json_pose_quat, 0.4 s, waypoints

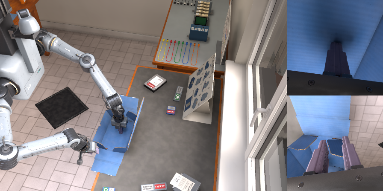R 486 -260 868, 20 33 -92, -97 -8 -24, 29. L 584 -28 765, 6 -5 -100, 100 -7 7, 0. Base. Camera 910 -1065 2310, -11 66 -74, 99 17 0
{"right": {"position": [0.486, -0.260, 0.868], "rotation": [0.195, -0.734, 0.650, 0.033], "gripper": 0.029}, "left": {"position": [0.584, -0.028, 0.765], "rotation": [0.039, 0.733, 0.680, 0.006], "gripper": 0.000}, "base": [0.000, 0.000, 0.000]}

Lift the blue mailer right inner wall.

{"right": {"position": [0.455, -0.287, 0.856], "rotation": [0.144, -0.833, 0.512, -0.150], "gripper": 0.060}, "left": {"position": [0.583, -0.028, 0.757], "rotation": [0.044, 0.733, 0.679, 0.003]}}
